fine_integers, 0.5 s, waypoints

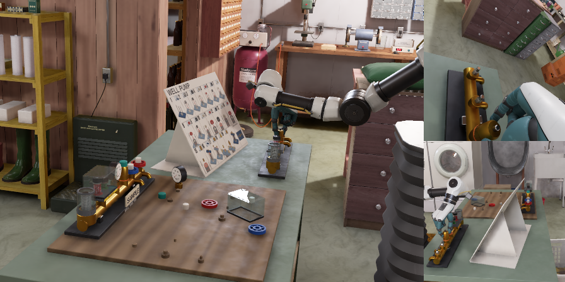R 487 -468 969, 0 1 -100, -55 -83 -1, 14, tips 15 27 124, 15 66 125, 7 45 62, -10 43 56, -22 42 51. Base. Camera 384 1463 1482, 17 -94 -28, -98 -19 4
48679,-46755,96920,-29996,9079,36,1392,1508,2651,12406,1498,6578,12530,665,4509,6243,-998,4257,5590,-2187,4194,5124,0,0,0

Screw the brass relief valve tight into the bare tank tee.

48708,-46770,96875,-31338,-1520,36,2337,1508,1951,12406,1498,7377,12530,665,4376,7121,-994,4048,6347,-2170,3947,5661,-8,9,0
